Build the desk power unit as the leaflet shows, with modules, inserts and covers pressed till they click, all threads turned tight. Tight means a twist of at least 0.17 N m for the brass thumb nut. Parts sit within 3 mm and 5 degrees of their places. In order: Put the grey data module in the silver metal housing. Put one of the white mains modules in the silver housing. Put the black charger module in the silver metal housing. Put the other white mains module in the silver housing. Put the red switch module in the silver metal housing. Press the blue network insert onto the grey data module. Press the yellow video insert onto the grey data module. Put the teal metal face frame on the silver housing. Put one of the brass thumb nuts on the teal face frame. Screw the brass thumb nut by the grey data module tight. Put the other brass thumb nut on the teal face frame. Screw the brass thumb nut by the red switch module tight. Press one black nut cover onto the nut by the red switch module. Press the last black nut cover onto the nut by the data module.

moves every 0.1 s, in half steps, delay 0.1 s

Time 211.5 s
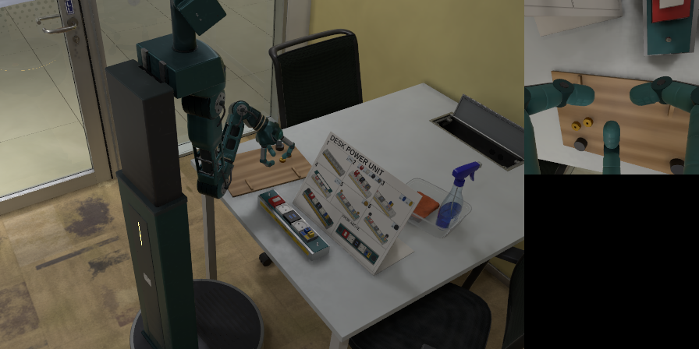C539 R520796647531595502406531511040t500472637i524514636m475515637e465788600

R525520614519496512500t500496500i500500501m501500500
R525520614509498521500t500504496i500500501m501500500
R526520612498500527500t500499498i508505504m493504504
R525524605491500529500t500501499i505503502
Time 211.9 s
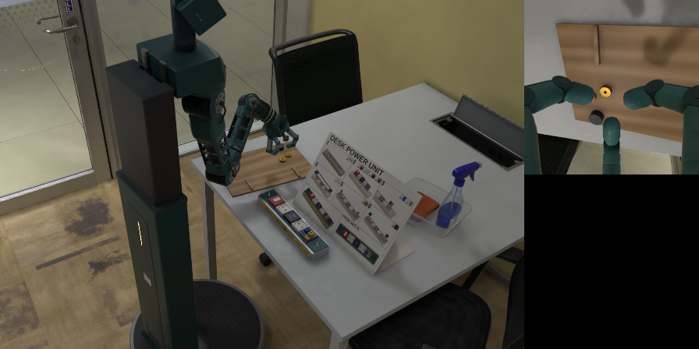C539 R524801672521597513403519512032t500473637i520511635m480511635e471785613

R520536579487500527500
R514550551487500523500m498501501
R507552525488500514500
R503544508493500508500
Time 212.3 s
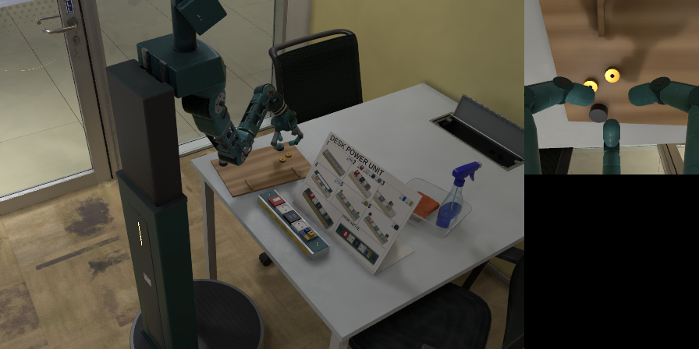C539 R527809686503600502401502511038t500473636i524514636m477513636e480776631

R502524501497500503500
R500508500
R500500500
hold
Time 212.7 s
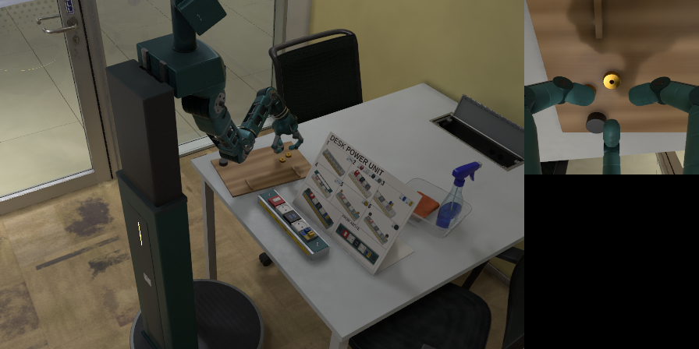C539 R527814687500600500401500511038t500473636i524514636m476514636e481775632

hold
Rt500494506i506503506m494503506
Rt500480514i521512515m479512515
Rt500459517i533519517m467519517
Rt500454510i538522510m462522510
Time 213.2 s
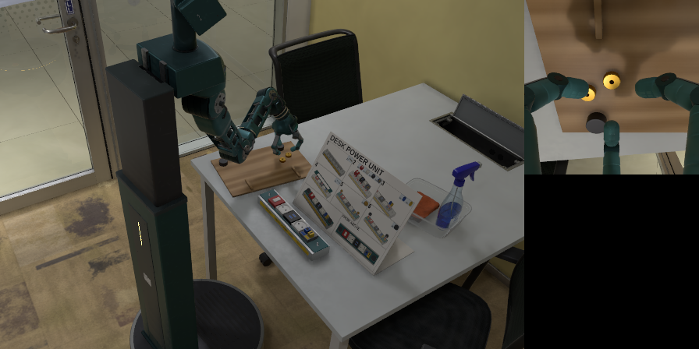C539 R528814687500600500401500511066t500460647i536521648m464521648e481775632

Rt500466502i531518501m469518501
Rt500481498i518510498
hold
Rt500497499
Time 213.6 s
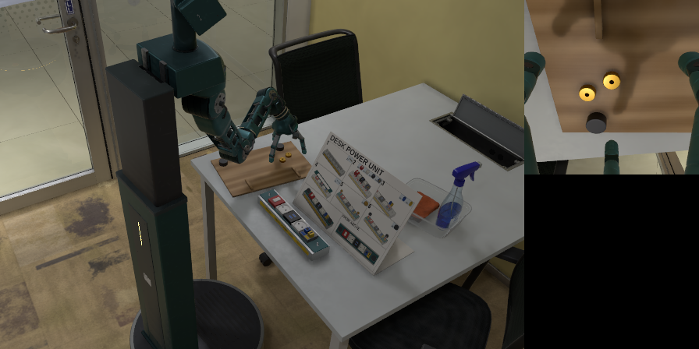C539 R528814687500600500401500511148t500417653i572542653m428541653e481775632

hold
Rt500512500i496497500m505497500
Rt500515500i491495500m510494500
Rt500512500i490494500m511494500
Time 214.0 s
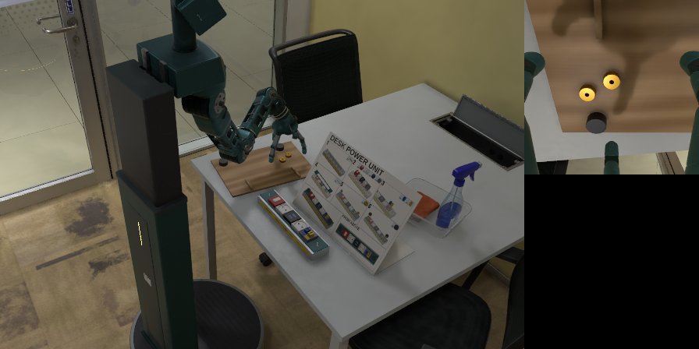C539 R528814687500600500401500511143t500422653i570541653m430540652e481775632

Rt500506500i491495500m510494500
Rt500504500i491495500m510494500
Rt500504500i490494500m511494500
Rt500505500i490495500m511494500
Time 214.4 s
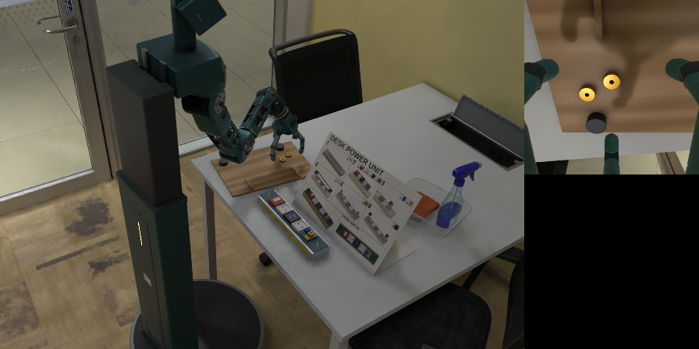C539 R528814687500600500401500511116t500433653i558534653m444533652e481775632

Rt500506500i491495500m511494500
Rt500507500i490494500m511494500
Rt500508500i490494500m511494500
Rt500508500i490494500m510494500
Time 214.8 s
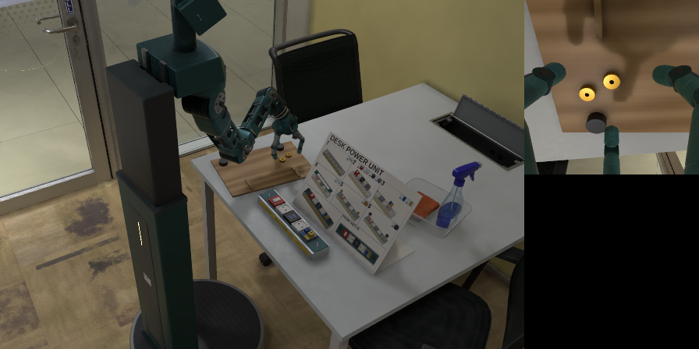C539 R528814687500600500401500511092t500440653i547527653m457525652e481775632

Rt500509500i490494500m510494500
Rt500508500i490494500m510494500
Rt500510500i489494500m510494500
Rt500512500i489494500m509495500
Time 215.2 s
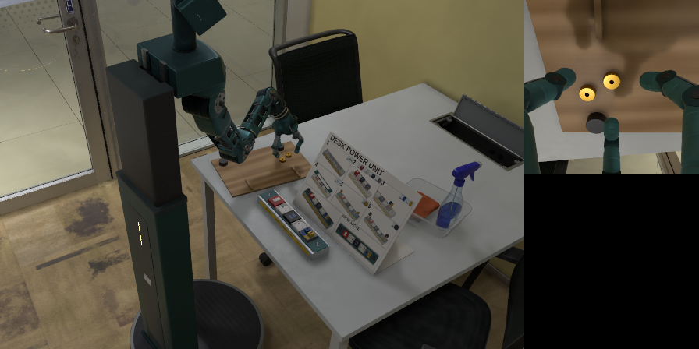C539 R528814687500600500401500511067t500451653i535520653m469518652e481775632

Rt500512500i490495500m504498500
Rt500513500i495497500m504498500
Rt500510500m501500500
Rt500510497i487492495m514492495
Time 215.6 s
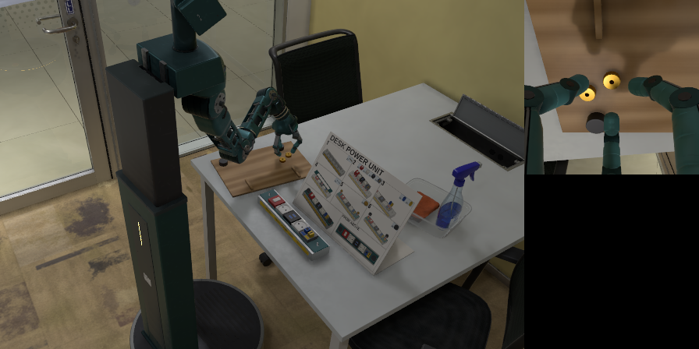C539 R528814687500600500401500511044t500466653i525514653m475514652e481775632

Rt500502500i499499500m501499500
Rt500505499i495497498m504497499
Rt500501501i505503502m494503502
hold
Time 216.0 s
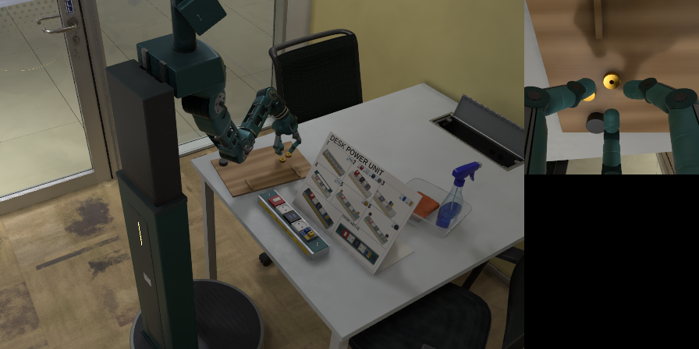C539 R528814687500600500401500511032t500473652i520511651m480511651e481775632

hold
R499508502
R499520502
R499532502
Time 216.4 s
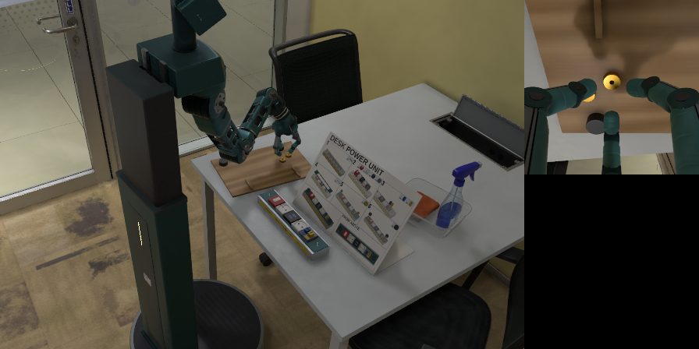C539 R527815687500600500401500511037t500473652i523513653m477514652e481775632

R499540502
R499540502
R500536500
R500526500
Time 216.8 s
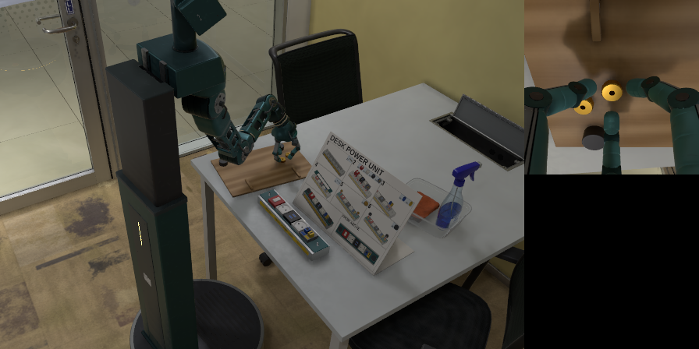C539 R527823687500600500401500511037t500473652i523513653m476514652e481776631

R500516500
hold
hold
hold
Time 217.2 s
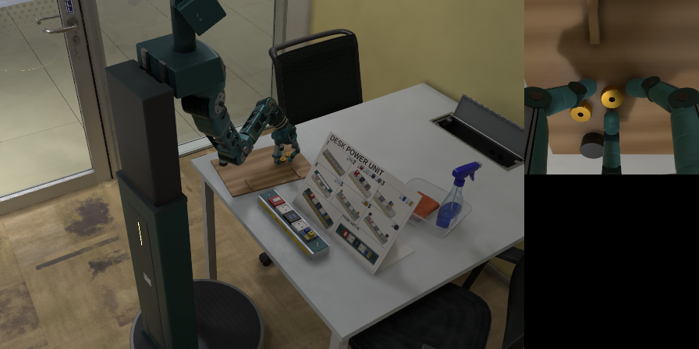C539 R527825687500600500401500511037t500473652i523513652m476514652e480776631

Rt500505500i496498500m504498500
hold
Rt500505500
Rt500505500i496498500m504498500
Rt500505500i496498500m504498500
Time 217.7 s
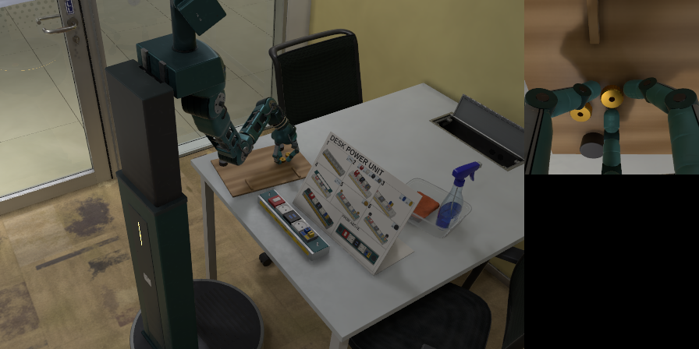C539 R527825687500600500401500511029t500478652i520512652m480512652e480776631

Rt500505500
R500504500499500502500t500505500i496498500m504498500
Rt500499500i501500500m504498500
R498506499t500502499i497498499m502499499
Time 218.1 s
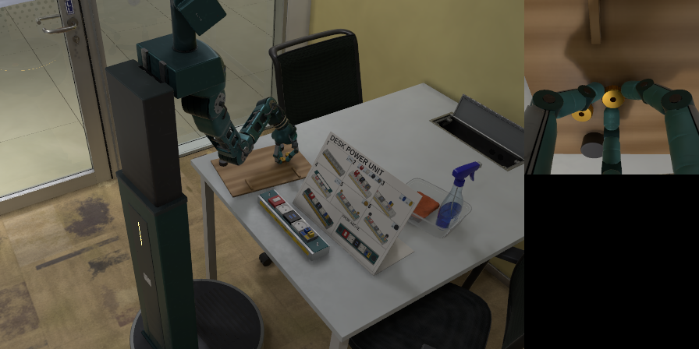C539 R528825687500600500401500511022t500482653i518510653m483510653e481776631

Rt500507497i491495496m508495496
Rt500513494i485491492m513493492
Rt500514494i483490491m515491492
hold
hold
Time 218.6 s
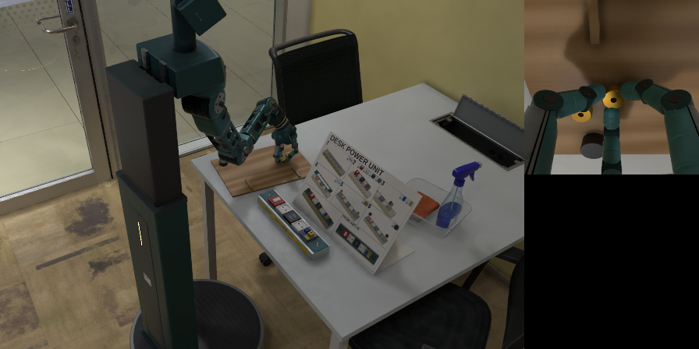C539 R527825687500600500401500511019t500484652i517510652m484509652e481776631

Ri484491492m515492492
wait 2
R498500499
R498494499
R500482500
R500468500
R500456500
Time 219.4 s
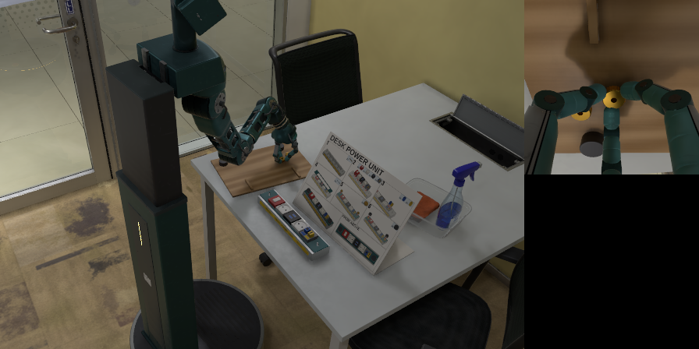C539 R527824687500600499401500511019t500484652i517510652m484509652e481776631

R500450500
R500454500
R500466500
R500482500
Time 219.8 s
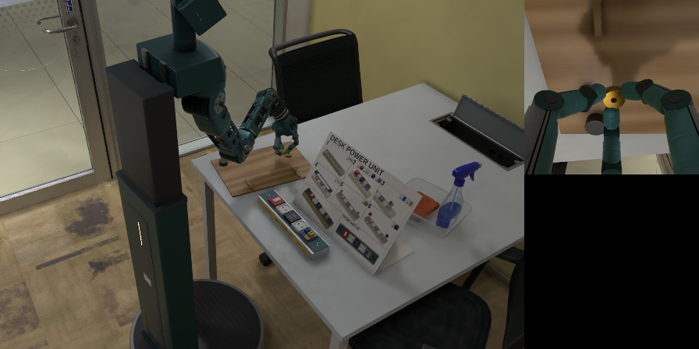C539 R527814687500600500401500511019t500484652i517510652m484509652e481775633

hold
hold
hold
R500496500t500511495i483491491m515493492
R500488500m515493492e500488500
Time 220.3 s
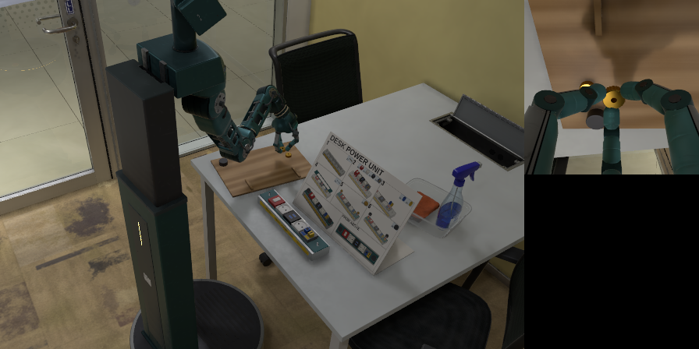C539 R527812687500600500401500511019t500484652i517510652m484509652e482775633

R500476500m515493492e500476500
R500466500m515493492e500464500
R500456500m515493492e500460500
R500448500m515493492e501456503
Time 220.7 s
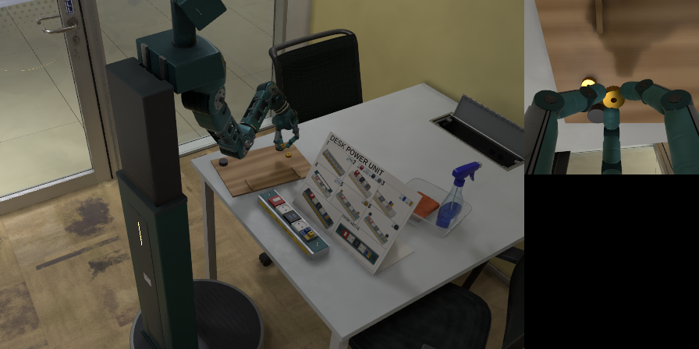C539 R527807687500600500401500511019t500484652i517510652m484509652e482770633

R500450500m515493492e502458501
R500458500m515493492e500460500
R501462498m515493492e500460500
R501460498m516493492e500460500
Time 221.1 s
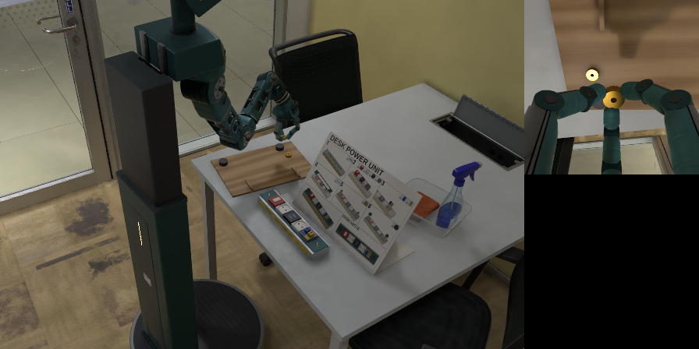C539 R527797687500600500401500511019t500484652i517510652m484509652e482761634

R500460500m516493492e500460500
R500462500m516493492e498460499
R500460500m516494492e498458499
R500456500m516494492e500458500
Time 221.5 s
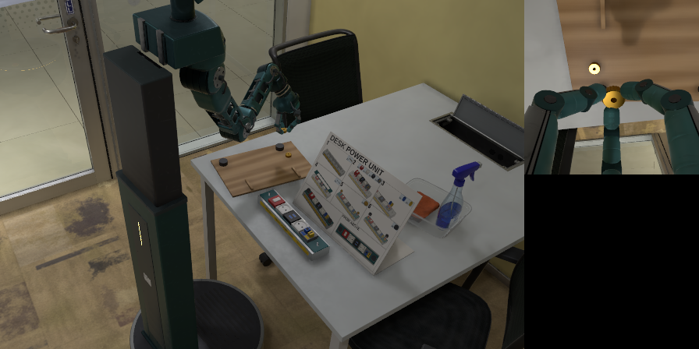C539 R527789687500600500401500511019t500484652i517510652m484509652e482752634

R500460500m516494492e500460500
R500462500m516494492e498460499
R500458500m516494492e498458499
R500458500m516494492e500458500
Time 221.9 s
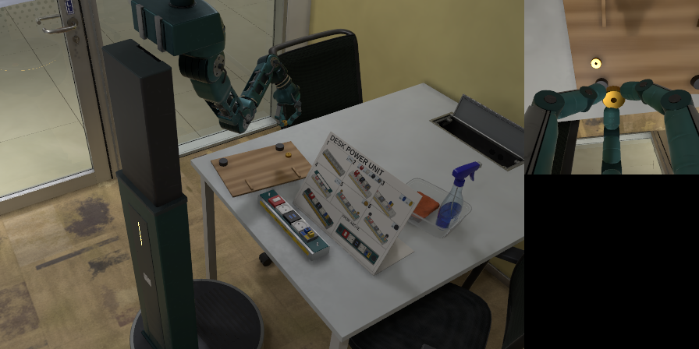C539 R527780687500600500401500511019t500484652i517510652m484509652e482744634

R500458500m516494492e500460500
R500460500m516494492e498460499
R500466500m516494492e499460497
R500480500m516494492e498468495
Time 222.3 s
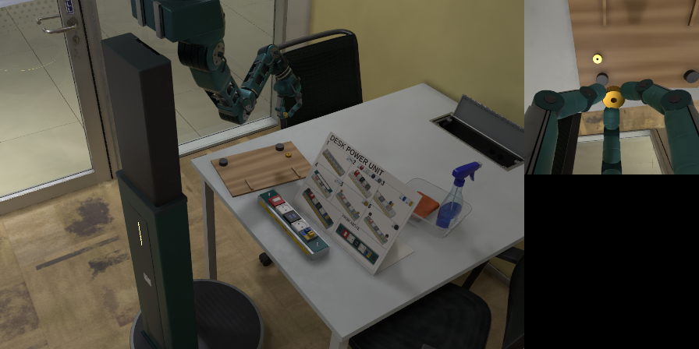C539 R527771687500600500401500511019t500484652i517510652m484509652e482735634

Rm516494492
R500498500m516494492
Rm516494492
Rm516494492
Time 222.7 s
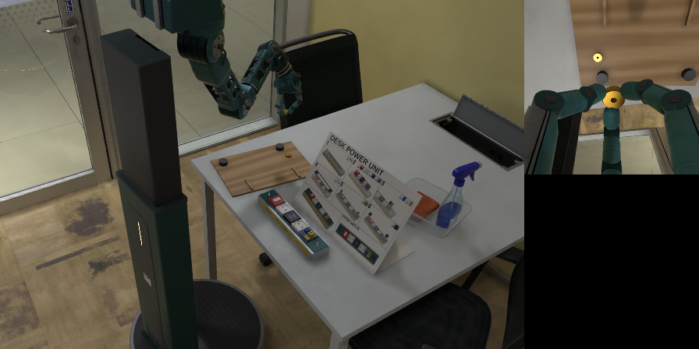C539 R527769687500600499401500511019t500484652i517510652m484509652e482731633

R500498500m516494492
R498500495503502499500m516494492
R496502477505506493500m516495492
R493506452509512488500m516495492
